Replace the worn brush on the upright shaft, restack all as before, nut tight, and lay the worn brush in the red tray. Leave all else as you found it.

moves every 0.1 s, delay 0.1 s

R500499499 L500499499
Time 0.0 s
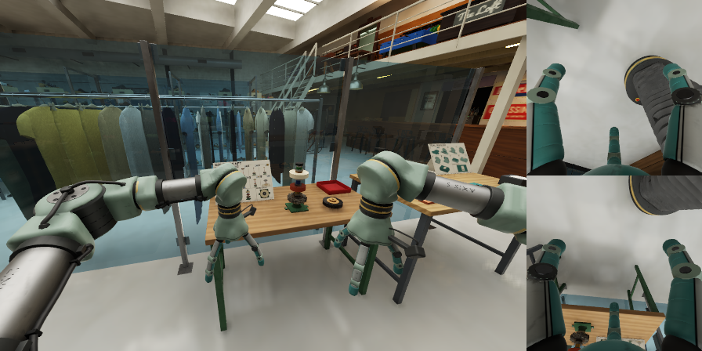C520 R561588333500600500401500515142t500418647i571541647m429541647e613540287 L478599349500600500599500485142t500582647i571459647m429459647e414543319 E509519

Lt500502499i502499499m498499499
Lt500510495i509495495m491495495
Lt500519488i517490489m483490489
Lt500523483i521488484m479488484
Lt500519485i517490486m483490486
hold
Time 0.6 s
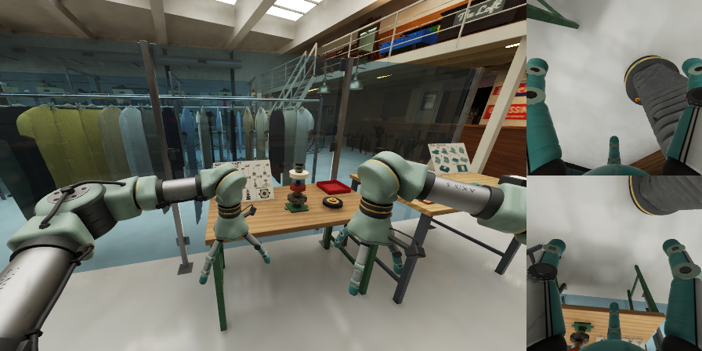C520 R561589333500600500401500515142t500418647i571541647m429541647e613540287 L478599350500600500599500485142t500606631i591448633m409448633e414543319 E509519

Lt500503496
Lt500500499
hold
Rt500498499i502501499m498501499
Rt500490495i509505495m491505495
Rt500481488i518510489m482510489
Rt500477483i521512484m479512484
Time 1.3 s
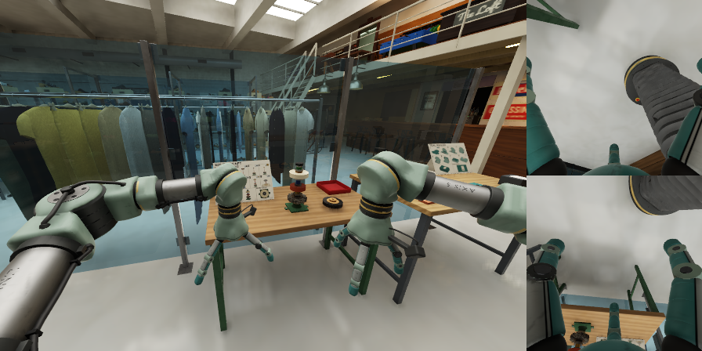C520 R561588333500600500401500515142t500415645i573542646m427542646e613540287 L478599350500600500599500485142t500609627i595445629m405445629e414543319 E509519

Rt500482485i517510486m483510486
hold
hold
hold
R500497498t500501501 L500498499t500499501
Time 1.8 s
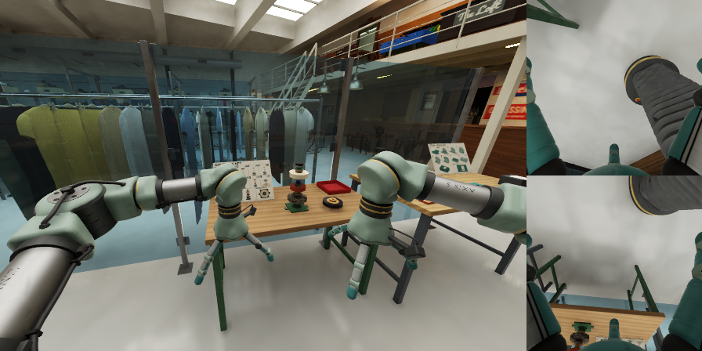C520 R561588334500600500401500515142t500391627i595555629m405555629e613540287 L478599350500600500599500485142t500609627i595445629m405445629e414543319 E509519

R504491493500501500500t500509508i491495506m509495506 L500495498500503500500t500490508i491505506m509505506
R509483487500502500500t500512510i489494508m511494508 L500491498500507500500t500488510i489507508m511507508
R516471478500504500500t500511509i489494508m511494508 L500486497500513500500t500488509i489506508m511506508
R522462470500505500500t500513509i490494507m510494507 L500481496500518500500t500489509i490506508m510506508
R526454465500506500500t500512508i490494508m510494508 L500478495500521500500t500490508i489506509m511506509
R528451463500506500500t500512507i489494508m511494508 L500477496500522500500t500490507i489506508m511506508
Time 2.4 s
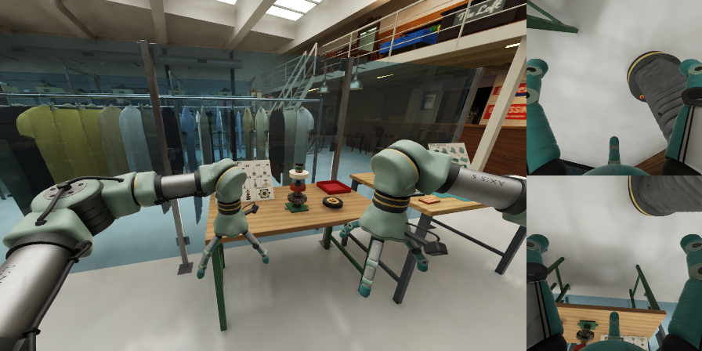C520 R565581328500600500402500519142t500405638i583548638m417548638e617536281 L478595349500600500596500473142t500595638i584452638m416452638e414540318 E509519

R527452464500506500500t500509505i490494507m510494507 L500477496500523500500t500489505i488507506m512507506
R525455466500506500500t500508503i489494504m511494504 L500476497500523500500t500489503i488507504m512507504
R520464472500505500500t500506502i495497502m505497502 L500476496500523500500i490506502m510506502
R515473479t500505501i496498501m504498501 L500476496500523500500i489506501m511506501
R508485488499502500500t500500499i498499501m502499501 L500477496500523500500t500498500i490506500m510506500
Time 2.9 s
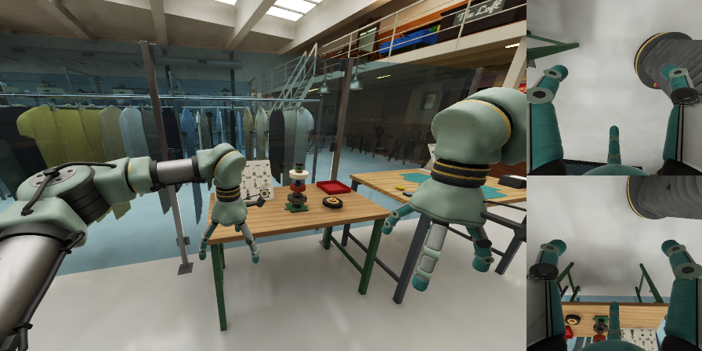C520 R578560312499600501404499528142t500421647i568540647m432540647e625525264 L478585348500600500579500439136t500578647i565462647m435462647e415531316 E509519

Rt500502501i486492504m514492504 L500477496500523500500t500496500i490506500m510506500
Rt500499500i498499500m502499500 L500477497500522500500t500490500i491506500m509506500
R499498499500500499500t500508502i491495502m509495502 L500477496500522500500t500489500i490506500m510506500
Rt500520503i480488502m520488502 L500476496500522500500t500490500i490506500m510506500
Rt500502501i499499500m501499500 L499476496500523500500t500491500i490505500m510505500
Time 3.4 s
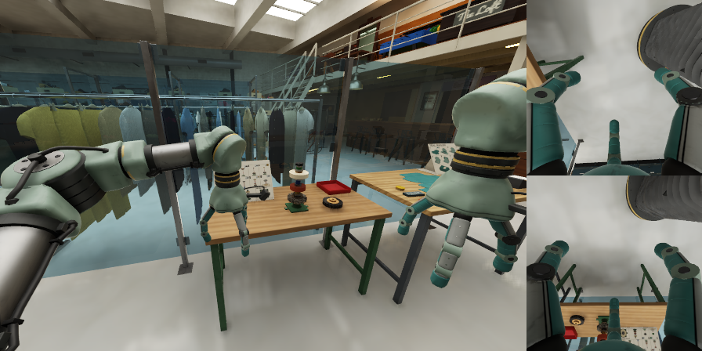C520 R579558310499600500404500529131t500423647i562536649m438536649e625524263 L478576347500600500557500418109t500568647i552470647m448470647e416526314 E509519

R499499499t500494498i509505497m491505497 L499476496500523500500t500491500i490506500m510506500
Rt500489497 L500477496500523500500t500491500i490506500m510506500
L500477496500523500500t500491500i490506500m510506500
L500477496500523500500t500490500i495502500m505502500
L500477496500522500500t500490500i496502500m504502500
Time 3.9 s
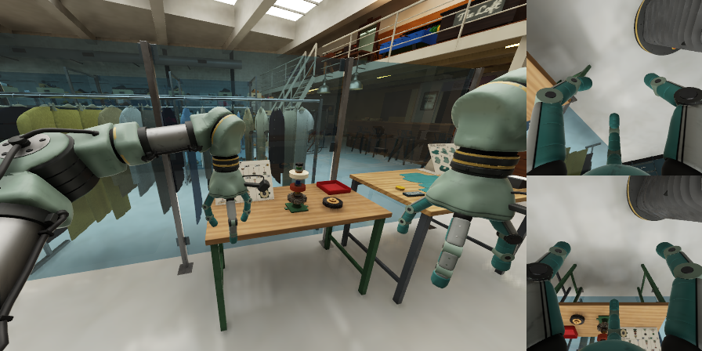C520 R579558311500600500404500529133t500424647i564537647m436537647e625524263 L478566345500600500526500403077t500555647i537479647m463479647e418519311 E509519

L500478496500520500500t500489500
L500482497501517500500t500499500
L500487497500512500500t500492499i488507497m512507497
L499493498500507500500t500496500i499501500m501501500
Lt500495500
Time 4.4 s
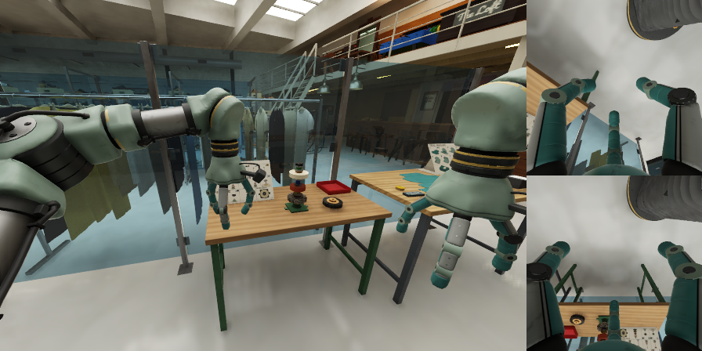C520 R579558311500600500404500529135t500424647i565538647m435538647e625524263 L479558344500600500497500400056t500542647i529483646m471483646e420513308 E509519

Lt500498500i505497501m495497501
L499499499
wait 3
R499498498 L499498498
R498497498
hold
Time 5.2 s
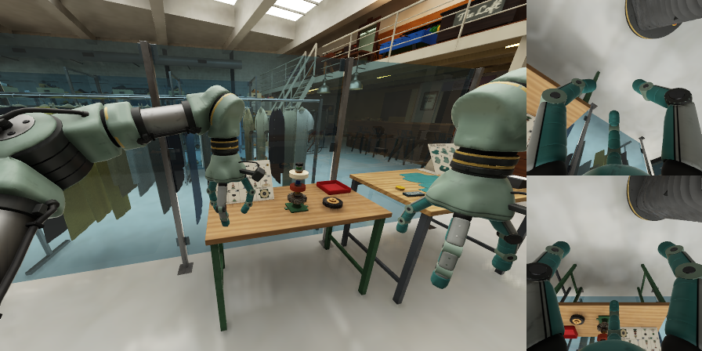C520 R579558311500600500404500529135t500424647i565538647m435538647e625524263 L478558344500600500495500400060t500538646i533481647m467481647e420513308 E509519

L499498498
hold
hold
B501499501
B503497502
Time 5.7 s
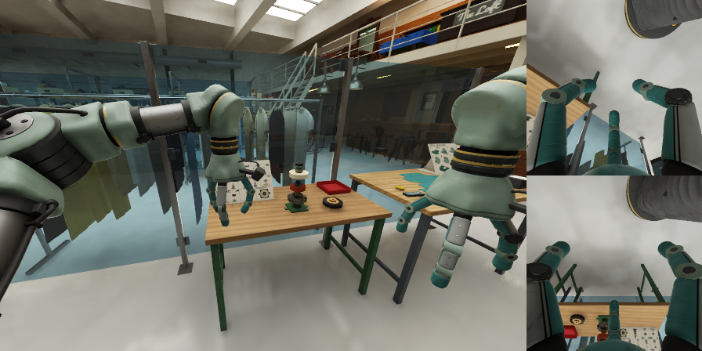C520 R579557310500600500404500529135t500424647i565538647m435538647e624523263 L478557344500600500495500400060t500538646i533481647m467481647e420513308 E509519

B507493504
B511489507
B515485509
B519481512
B523477514
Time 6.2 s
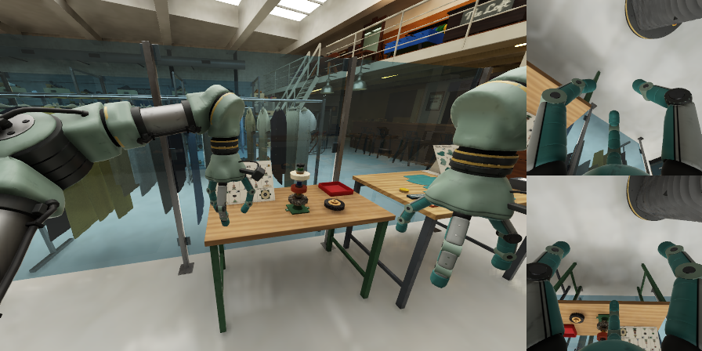C520 R579557311500600500404500529135t500424647i565538647m435538647e624523263 L479557344500600500495500400060t500538646i533481647m467481647e420513308 E509519

B526474516
B530471518
B533467521
R500499499 B537464523
B540461524
